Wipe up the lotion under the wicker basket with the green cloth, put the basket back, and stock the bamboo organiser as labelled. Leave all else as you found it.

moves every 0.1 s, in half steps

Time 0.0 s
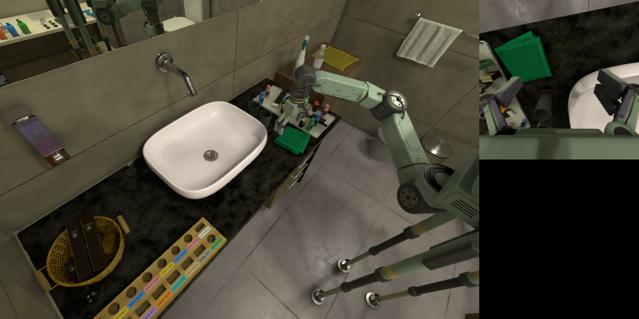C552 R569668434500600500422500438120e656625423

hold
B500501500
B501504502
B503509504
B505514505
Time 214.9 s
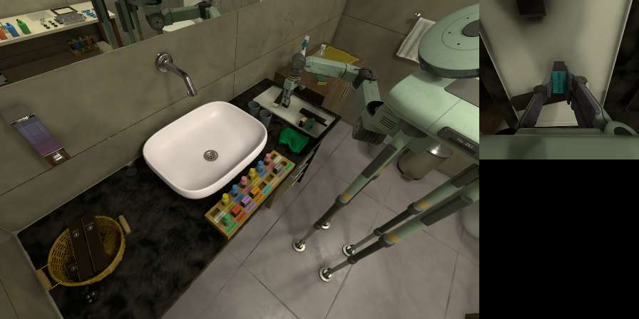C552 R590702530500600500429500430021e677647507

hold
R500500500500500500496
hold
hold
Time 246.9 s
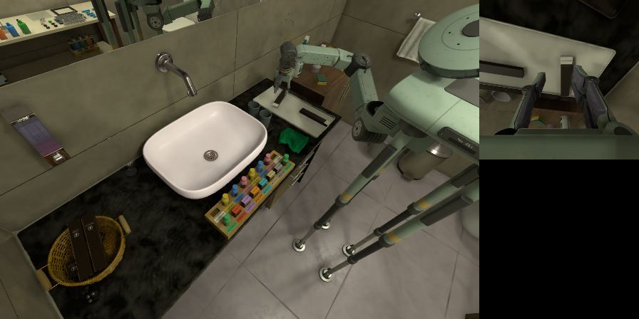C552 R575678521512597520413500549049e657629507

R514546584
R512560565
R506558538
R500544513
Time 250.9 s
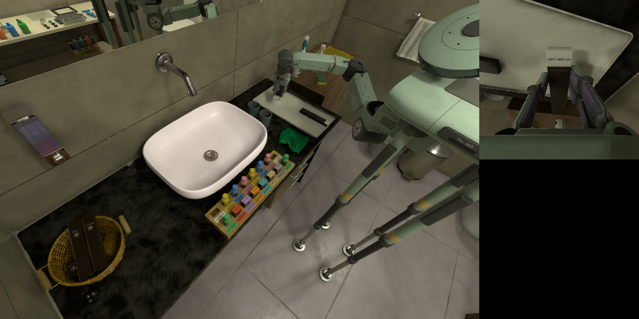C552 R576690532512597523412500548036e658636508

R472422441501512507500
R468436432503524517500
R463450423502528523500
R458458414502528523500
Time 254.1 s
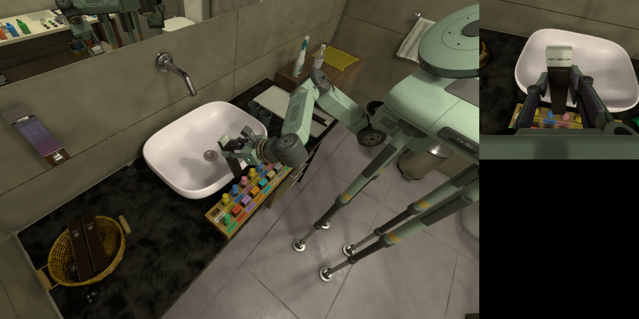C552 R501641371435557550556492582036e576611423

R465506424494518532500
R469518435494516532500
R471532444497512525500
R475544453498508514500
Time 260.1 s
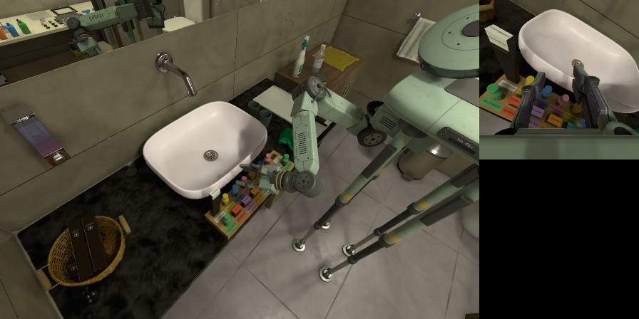C552 R517666365428552545530465589049e574615425

R531504585515476476500e515500609
R531506585515476476500e519510610
R533504586517474477500e526516609
R532504583517474477500e536510603
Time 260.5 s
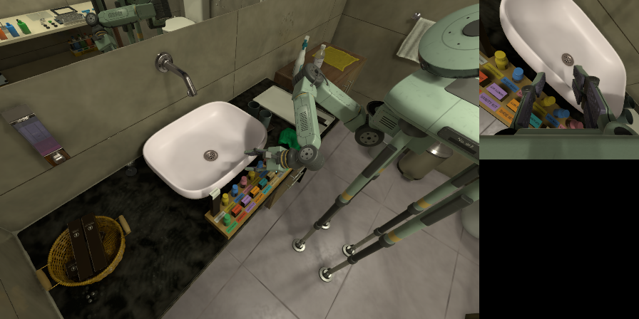C552 R524667383429560537505452588049e578616449

R533506586517474477500
R532504583515476476500e546516596
R530504582515476476500e545534594
R530506582515476476500e555528590
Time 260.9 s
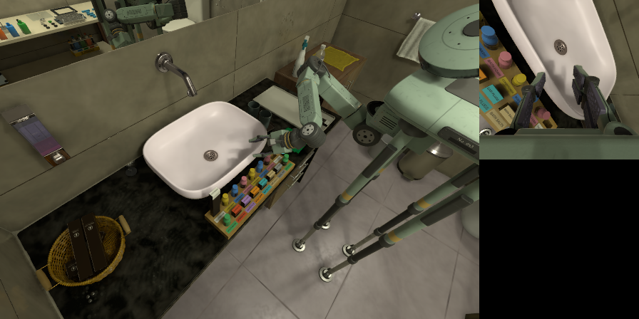C552 R531668401433568531480443580049e588620471

R532506583517476477500e567514584
R534504584517474477500e575510577
R533504581517474477500e577512571
R533504586517474477500
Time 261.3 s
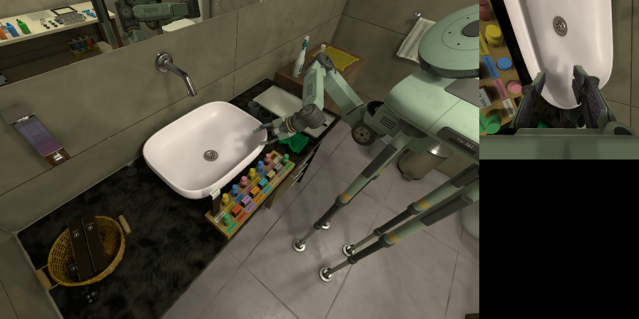C552 R538669419439575528455439566049e604623488

R532504583515476476500
R533504580515476476500
R533504580517474477500
R534506578517474477500
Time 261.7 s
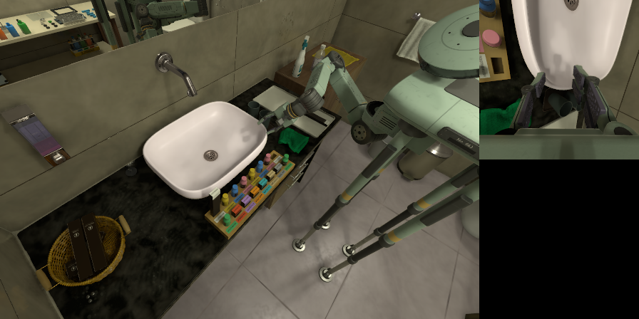C552 R545670437447581526434442548049e622626499

R536504574515474476500
R537504572515474476500
R539504571517474477500
R539504567517474477500e566496511
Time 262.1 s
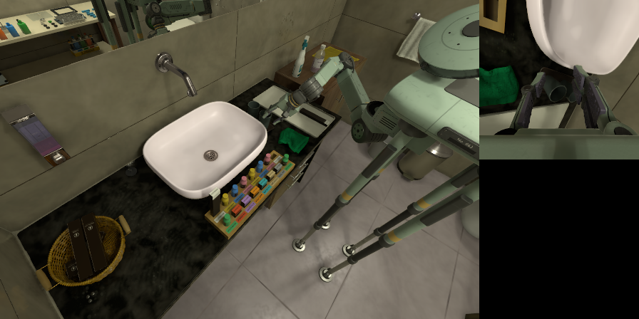C552 R553671453456586526418450527049e638629505

R540504565517474477500
R539502562517474477500
R542502562515474478500
R553504567511470481500
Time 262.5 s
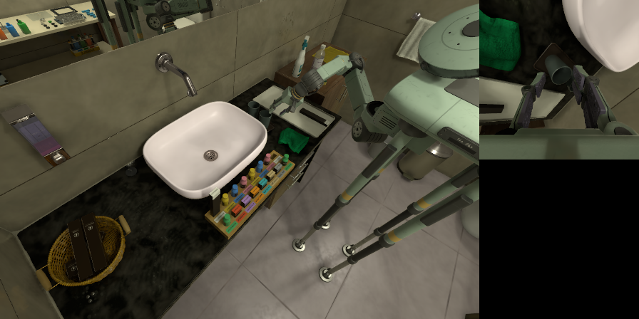C552 R562671467465589529407463504049e651630507

R561504573508468484500
R569504574505466485500
R572504569505466485500
R571504560507466486500e588548490
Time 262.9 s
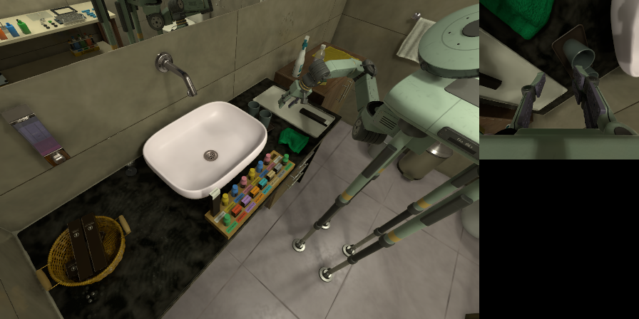C552 R576672482469592524406473479049e673639507

R573504552507464486500
R574504545505464485500
R575506544505466485500
R570508539505466485500e575504467
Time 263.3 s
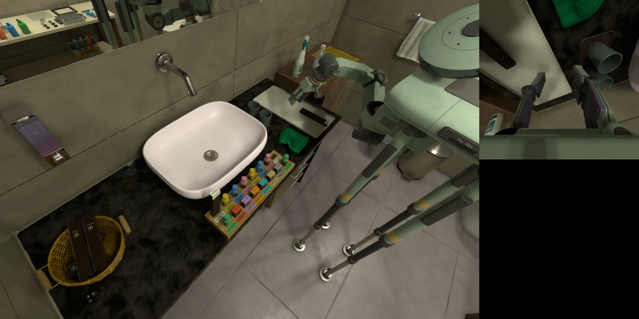C552 R590673491472594521411483457049e690648503

R565510537505464485500e570494464
R560512532507466486500e556506469
R554516530507466486500e542518476
R553524529505470485500e547498469
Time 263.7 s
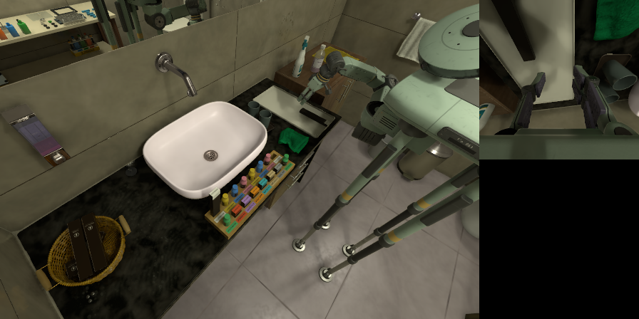C552 R605676500477596518426495433049e703650496

R551532528503476488500e550494464
R547550526503486493500
R540566523
R526562515
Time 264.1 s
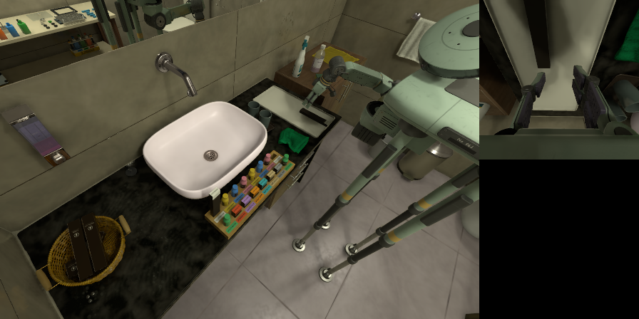C552 R615686505481597517434500424049e713654489

R511544505500500500500
R503522499
hold
R500500500
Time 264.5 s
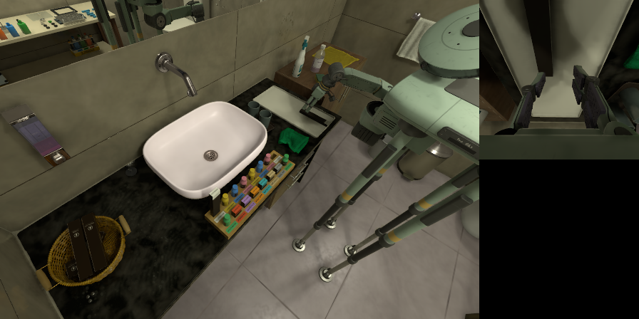C552 R617692506481597517435500424049e715658487

hold
B499499500
B492494500
B479486500
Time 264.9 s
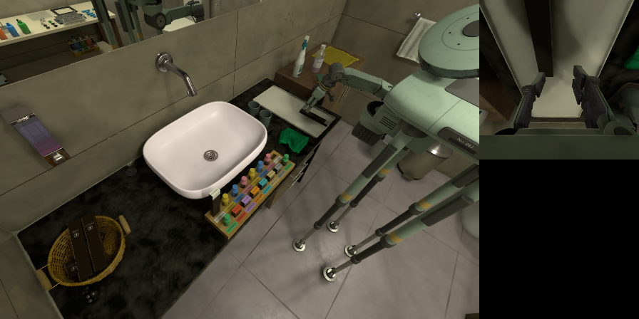C552 R617693506481597517434500424049e716658487

B467478500
B460474500
B460474500
B468479500
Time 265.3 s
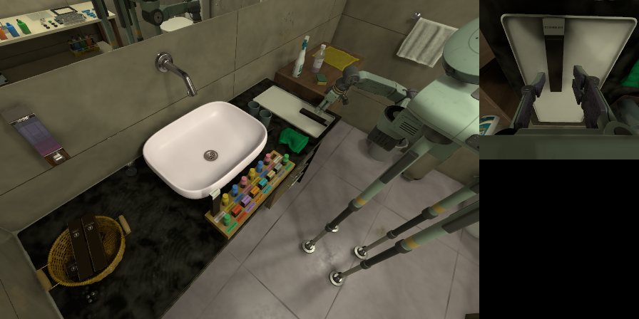C552 R635692499481597517434500424049e734657480

B482488500
hold
hold
hold
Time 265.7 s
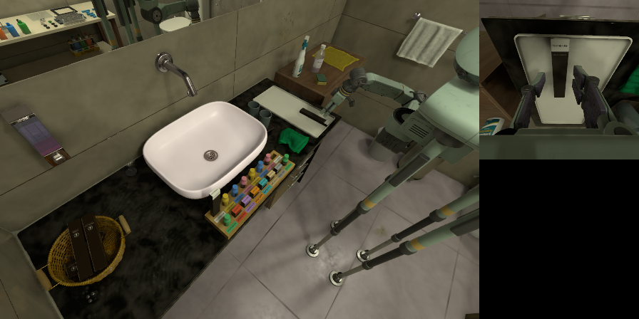C552 R640692497481597517435500424049e739658478

hold
hold
hold
hold
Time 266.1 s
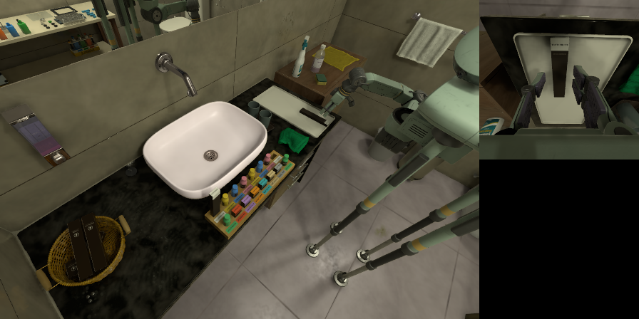C552 R640692497481597517434500424049e739658478

hold
hold
hold
hold
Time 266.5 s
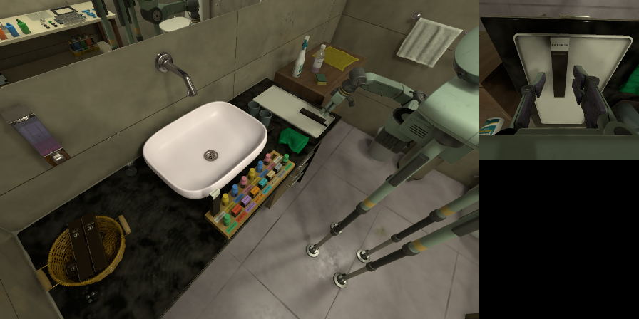C552 R640692497481597517434500424049e739658478

hold
R498500499
hold
hold
